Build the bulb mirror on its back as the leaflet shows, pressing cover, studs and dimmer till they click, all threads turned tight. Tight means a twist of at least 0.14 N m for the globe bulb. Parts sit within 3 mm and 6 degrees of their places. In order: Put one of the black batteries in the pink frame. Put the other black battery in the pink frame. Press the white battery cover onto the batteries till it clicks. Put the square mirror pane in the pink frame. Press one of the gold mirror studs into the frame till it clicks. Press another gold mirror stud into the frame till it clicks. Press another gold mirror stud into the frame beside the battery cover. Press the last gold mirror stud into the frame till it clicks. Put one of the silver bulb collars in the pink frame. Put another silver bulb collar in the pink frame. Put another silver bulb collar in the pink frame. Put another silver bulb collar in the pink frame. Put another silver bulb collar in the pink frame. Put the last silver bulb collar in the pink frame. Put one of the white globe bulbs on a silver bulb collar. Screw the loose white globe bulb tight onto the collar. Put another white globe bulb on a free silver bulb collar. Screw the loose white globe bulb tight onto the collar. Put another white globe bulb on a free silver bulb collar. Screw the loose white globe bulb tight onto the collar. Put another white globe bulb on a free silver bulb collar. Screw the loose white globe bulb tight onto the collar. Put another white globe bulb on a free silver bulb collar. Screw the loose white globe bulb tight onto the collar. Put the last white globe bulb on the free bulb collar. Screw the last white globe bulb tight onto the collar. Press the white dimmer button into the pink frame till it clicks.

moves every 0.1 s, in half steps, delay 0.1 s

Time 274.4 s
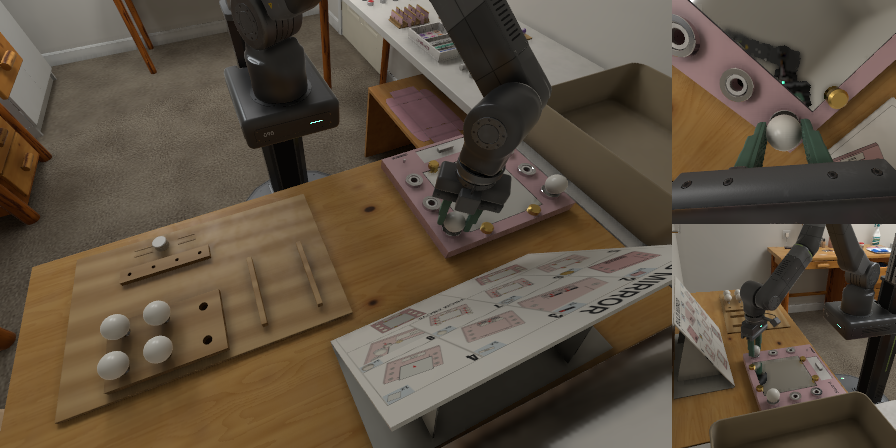C553 R550625342500600499592500460038e516499395

R497500501501612498500
R497500501500614500500
R497498501500614500500
R497498501500614500500
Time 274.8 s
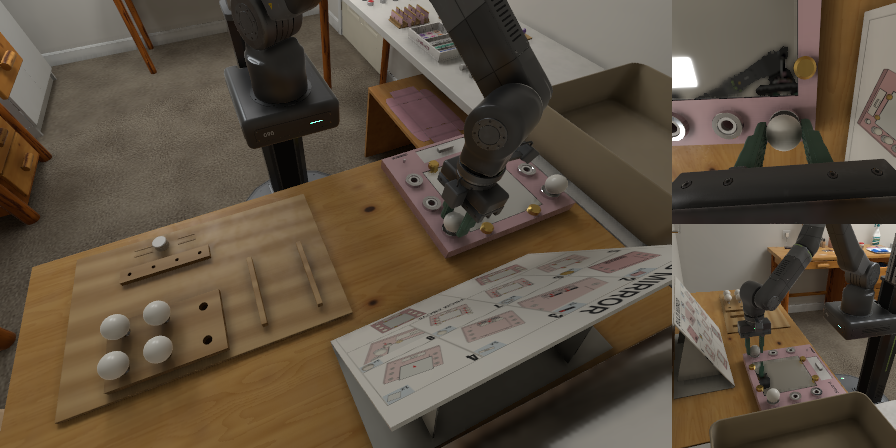C553 R550625342500600500532500405038e516499395

R497498501500614500500
R497498501500608500500
R497498503500570500500
R497498501500528500504
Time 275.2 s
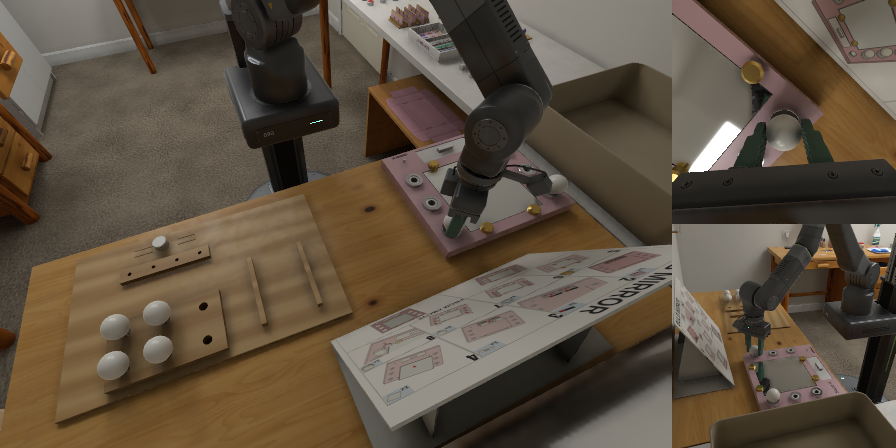C553 R550625342499600500457500410039e516499395

hold
R499498502500504500504
hold
hold
hold
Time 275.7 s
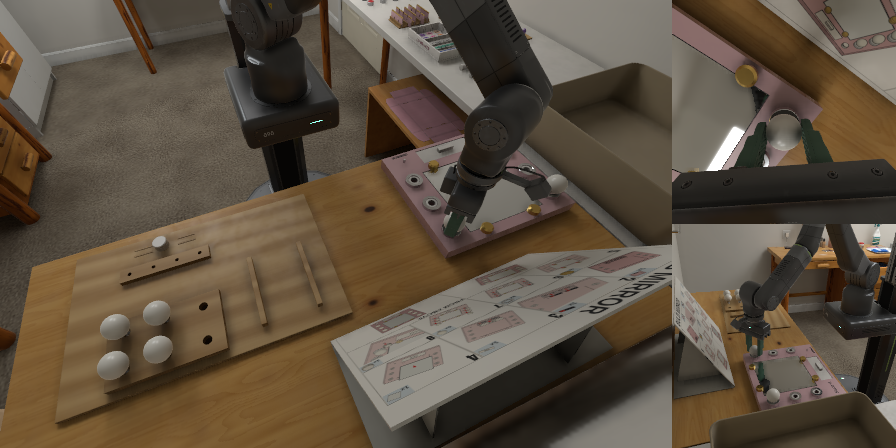C553 R550625342499600500452500412038e516499395

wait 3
R497498501499502497510
hold
R497498501500502500500
hold
hold
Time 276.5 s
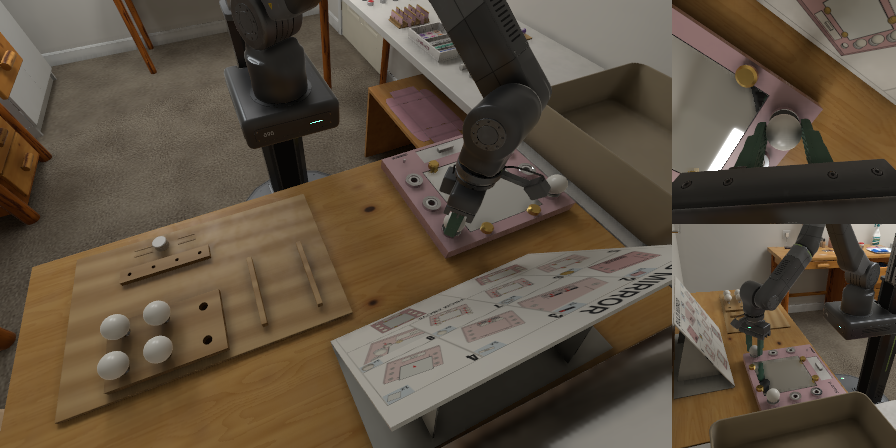C553 R550625342500600500452500412038e515499395

hold
R499490502
R499474502
R494452500500498500500
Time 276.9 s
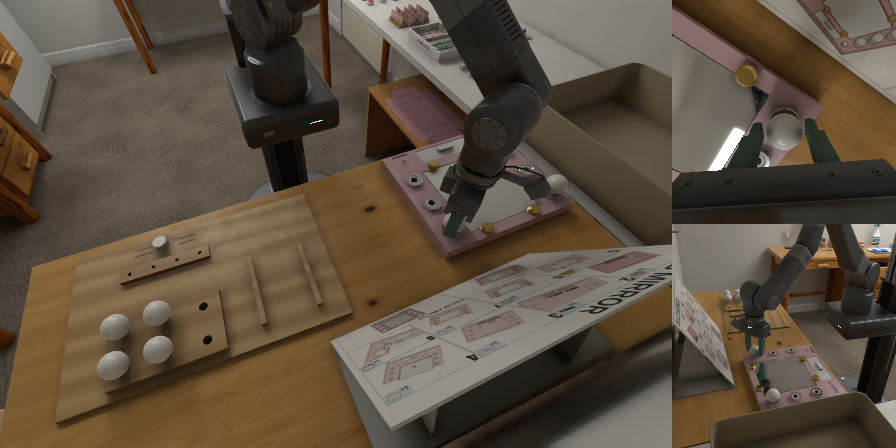C553 R550625342500600500451500413048e515499395

R489430496500496500500
R464428488500482500500
R428440477500462500500
R399454467500448500500
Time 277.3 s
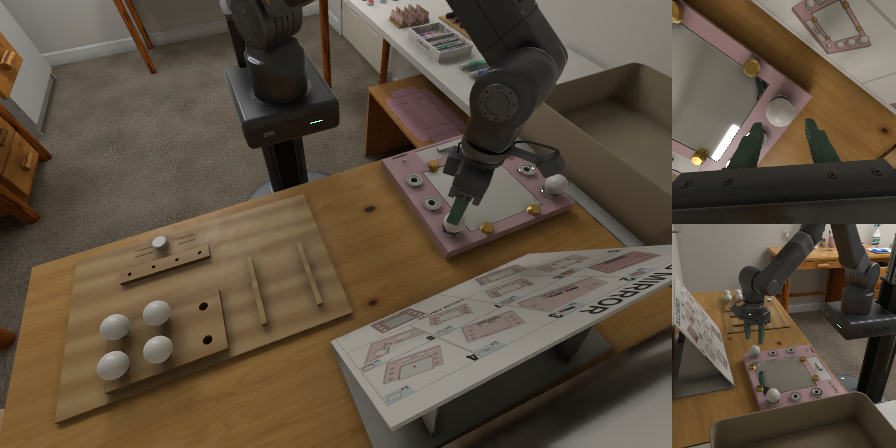C553 R547612341500600500457500410048e509491399

R388466463500440500500
R386476463500436500500
R386484463500434500500
R386490463499432502500
